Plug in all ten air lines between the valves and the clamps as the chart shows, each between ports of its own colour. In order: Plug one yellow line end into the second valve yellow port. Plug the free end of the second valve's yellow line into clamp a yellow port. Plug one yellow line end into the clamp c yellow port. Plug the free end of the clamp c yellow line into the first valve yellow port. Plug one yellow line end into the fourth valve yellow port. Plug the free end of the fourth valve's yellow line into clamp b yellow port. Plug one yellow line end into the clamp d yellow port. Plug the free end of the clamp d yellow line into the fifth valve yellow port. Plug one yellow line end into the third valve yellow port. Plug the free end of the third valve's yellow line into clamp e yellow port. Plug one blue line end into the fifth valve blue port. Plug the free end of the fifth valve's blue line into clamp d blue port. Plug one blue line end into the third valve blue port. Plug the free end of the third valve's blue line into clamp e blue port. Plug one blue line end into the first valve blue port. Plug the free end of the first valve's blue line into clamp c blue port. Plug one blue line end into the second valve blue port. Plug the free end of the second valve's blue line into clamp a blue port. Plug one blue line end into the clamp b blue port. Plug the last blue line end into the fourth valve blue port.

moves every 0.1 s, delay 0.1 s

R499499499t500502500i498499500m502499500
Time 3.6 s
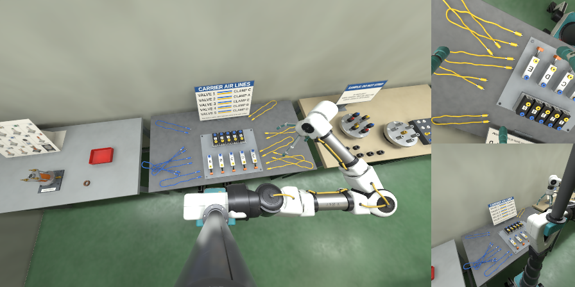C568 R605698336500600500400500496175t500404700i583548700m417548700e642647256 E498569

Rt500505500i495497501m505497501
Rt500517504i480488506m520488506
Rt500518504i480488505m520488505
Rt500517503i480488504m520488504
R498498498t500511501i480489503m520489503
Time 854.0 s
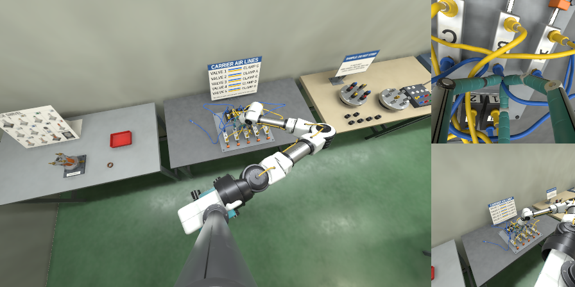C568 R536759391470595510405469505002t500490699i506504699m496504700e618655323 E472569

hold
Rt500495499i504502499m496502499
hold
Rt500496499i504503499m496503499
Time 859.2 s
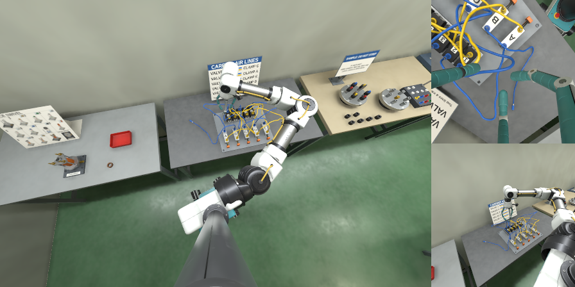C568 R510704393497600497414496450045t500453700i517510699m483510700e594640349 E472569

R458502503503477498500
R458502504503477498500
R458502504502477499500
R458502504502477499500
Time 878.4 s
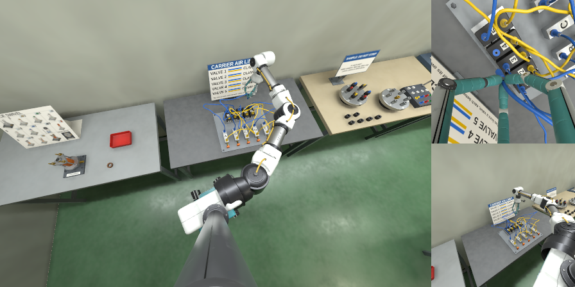C568 R559731442483598490423481439004t500492699i508505700m494504699e582661357 E472569

R499535498
R500530493
R501524489
R502518487
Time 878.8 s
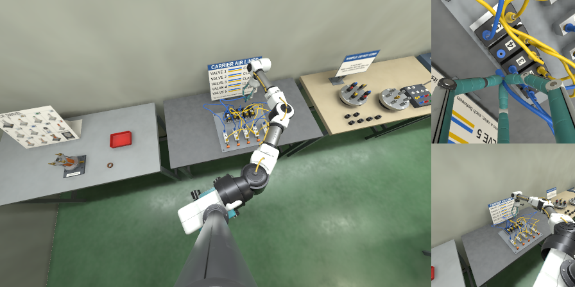C568 R559743443483598491422480441004t500492699i508505700m494504699e582664356 E472569

R502509489
R500503493
R499499496
hold
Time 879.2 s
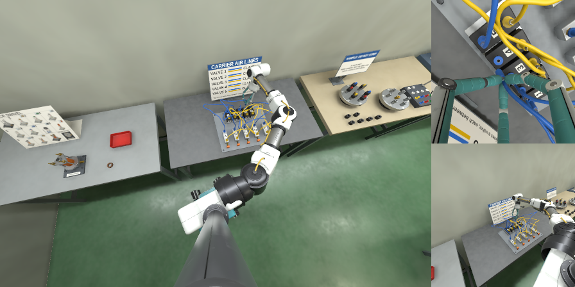C568 R559747440483598491422481440004t500492699i508505700m494504699e585665355 E472569

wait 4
R500498497
hold
hold
hold
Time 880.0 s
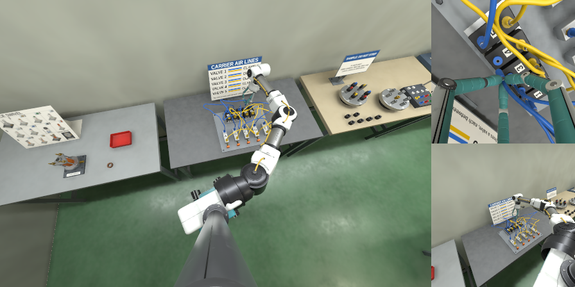C568 R559747440482598491422481441004t500492699i508505700m494504699e586665354 E472569

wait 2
R500504498497500502500
R502510498495500504500
R503516499493499505500
R503517499493499505500
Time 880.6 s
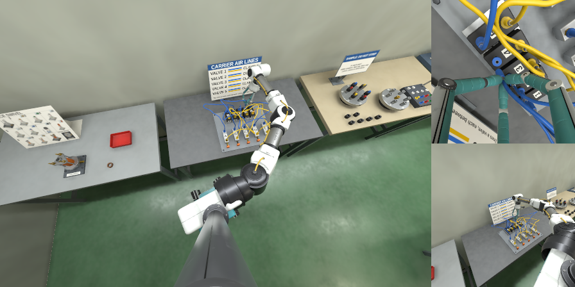C568 R560749440480597487423476441004t500492699i508505700m494504699e580667357 E472569

R501514497
R500510496
R500508495
R500506495
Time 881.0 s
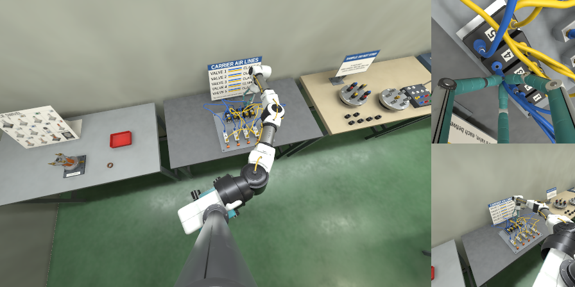C568 R561755440476595482424470442004t500492699i508505700m494504699e572669360 E472569

R499506496
R499506496t500513495i482489492m517490492
R499505496t500515495i480488491m519489491
Rt500517493i478487489m521487489
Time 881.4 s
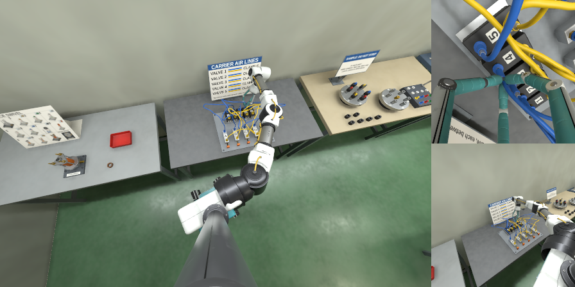C568 R561757441476595482424470442003t500492699i508505700m494504699e570670362 E472569

Ri476486489m522487489
hold
Rm522486489
hold
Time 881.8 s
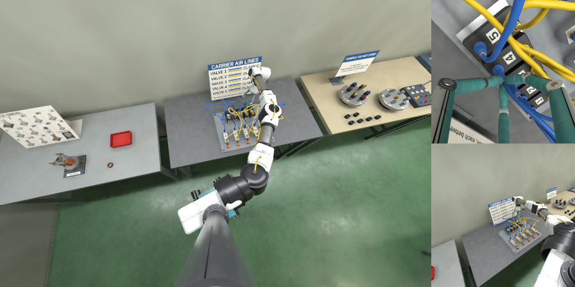C568 R561757441476596482424470442003t500493698i508505699m494505699e570670362 E472569

R499504495
R499505495
R499506494
R499507494
hold
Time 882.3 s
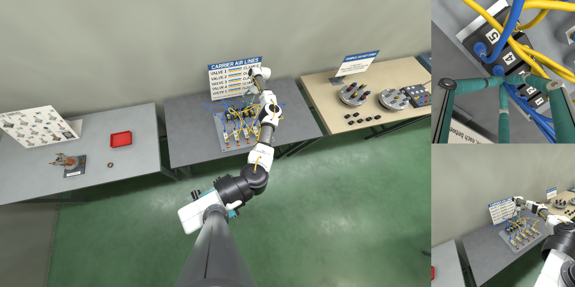C568 R561757441476596482424470442003t500493698i508506699m494505699e571671362 E472569

hold
hold
R499507496
R499509496
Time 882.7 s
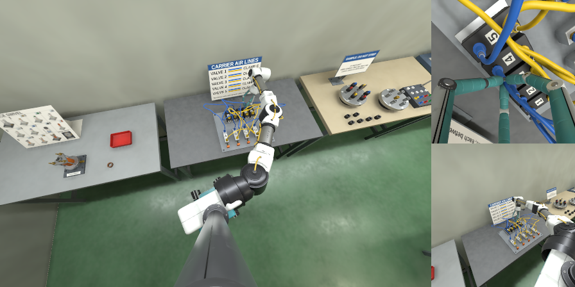C568 R561758441476596482424471442003t500493698i508506700m494505699e571671362 E472569

R499508496
hold
R498508496
hold
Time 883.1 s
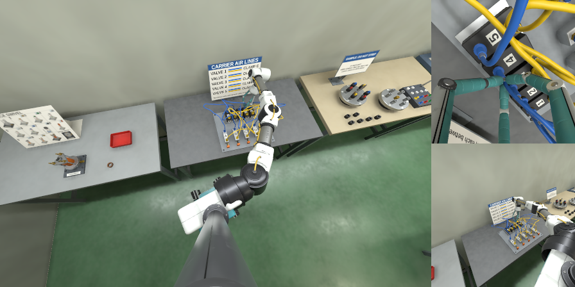C568 R561758441476596483424470442003t500494698i508506699m494505699e570671363 E472569

hold
hold
R498503496
R498499496
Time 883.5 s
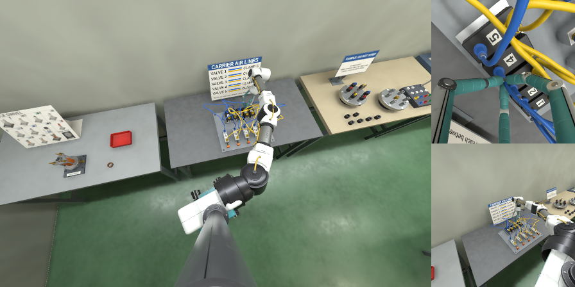C568 R561758441476596483424470442003t500494698i508506699m494505699e569671363 E472569

R498496497
R498493497
hold
Rt500513496i479487491m518488491
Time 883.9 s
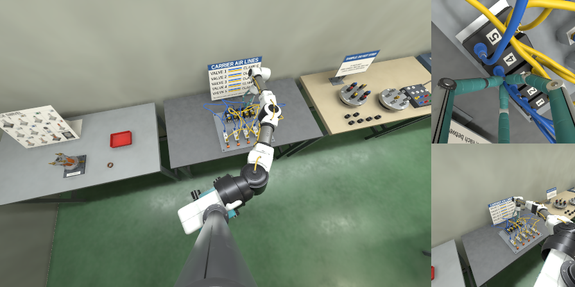C568 R561758440476595482424470442003t500493698i508505700m494505699e570671362 E472569

Rt500512496i481489492m516489492
Rt500513495i479487490m518488491
Rt500515494i477486489m521487490
Rt500496499i505503500m495503499
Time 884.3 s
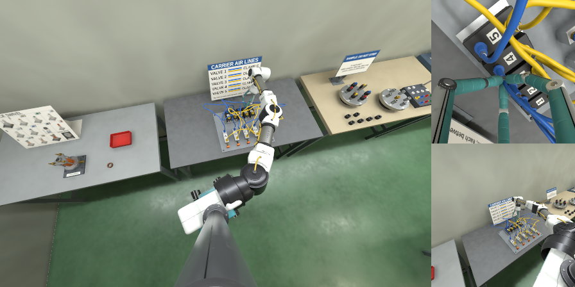C568 R560757440476595482424470442003t500493698i508505700m494504699e570670361 E472569

Rt500495500i504503499m496503499
Rt500496499
Rt500493501i506504500m493504501
Rt500491502i506503501m492504501
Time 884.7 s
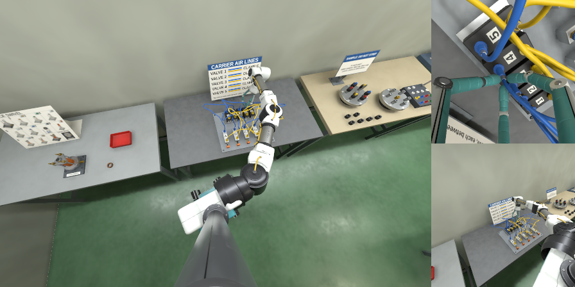C568 R560757440476595482424470442011t500489698i512507699m491506698e571670361 E472569

Rt500489502
Rt500490501i502500500
Rt500491501m499500500
Rt500491501
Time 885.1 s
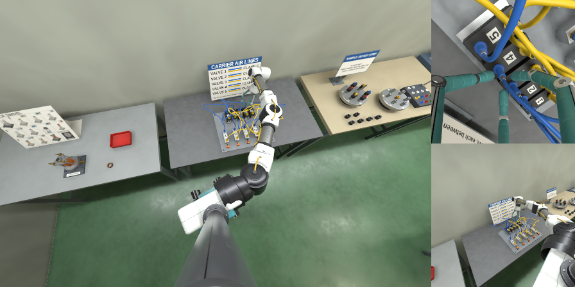C568 R560757440476595482424470442030t500475700i517510700m483510699e571670361 E472569

Rt500491500
Rt500492500
R499497495t500492500
Rt500492500
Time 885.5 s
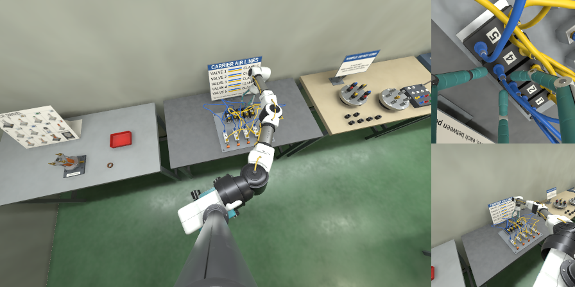C568 R561757440476595482424470442037t500464700i517510699m483510699e571670361 E472569

Rt500492499
R499496495t500494499
R499488495
R499478495
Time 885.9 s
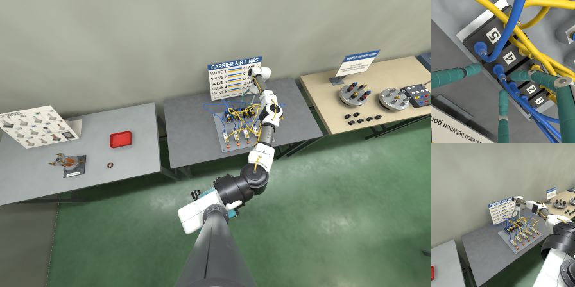C568 R561756440476595482424470442044t500454699i517510699m483510699e572670360 E472569

R499467496
R499461496
R499456496
R499452496e503479502
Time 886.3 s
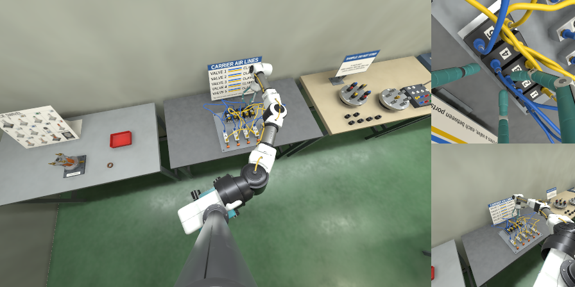C568 R561748440476596482424471442045t500453699i517510699m483510699e575667359 E472569

R499447496
R499443497
R499443497
R499445497
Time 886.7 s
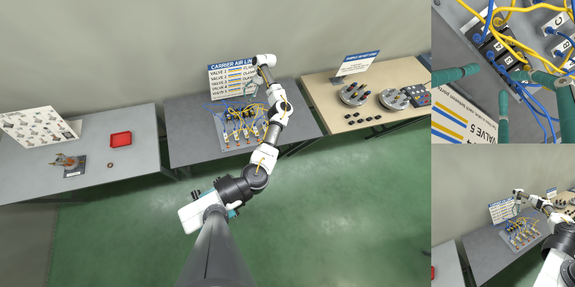C568 R561728440476596483424471442045t500453699i517510699m483510699e579658359 E472569

R498454496
R499464496
R499478496
R499489497
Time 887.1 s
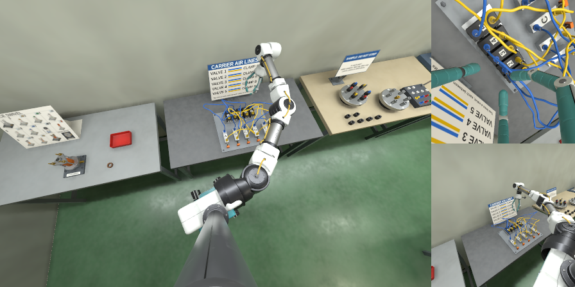C568 R561714440476596483424471442045t500453699i517510699m483510699e579653359 E472569

hold
hold
hold
hold
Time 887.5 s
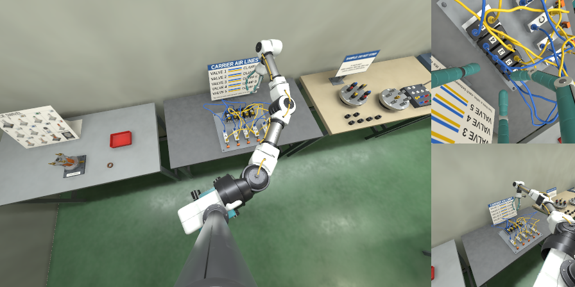C568 R560712440476596482424470442045t500453699i517510699m483510699e578653359 E472569

hold
hold
R499499496
hold
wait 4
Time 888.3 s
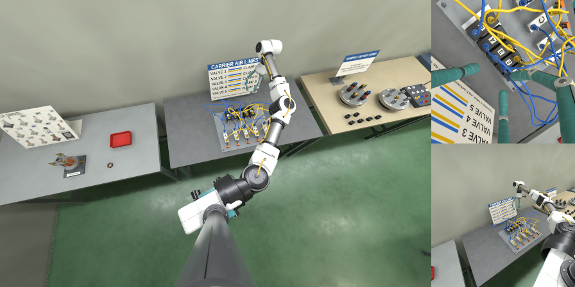C568 R560712440476596482424470442045t500453699i517510699m483510699e579653359 E472569

hold
hold
hold
hold
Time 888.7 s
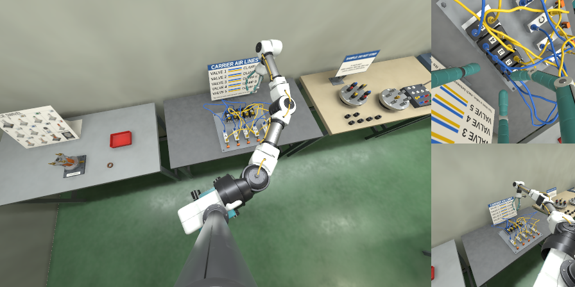C568 R560712440476596482424470442045t500453699i517510699m483510699e579653359 E472569

hold
hold
hold
hold
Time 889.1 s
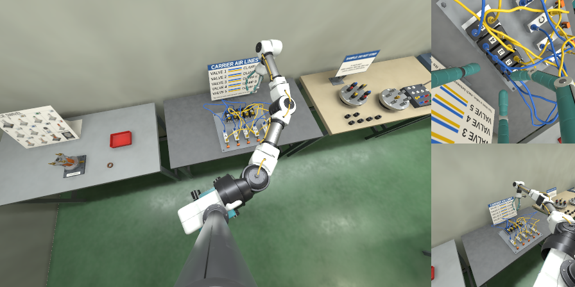C568 R560712440476596482424470442045t500453699i517510699m483510699e579653359 E472569

done
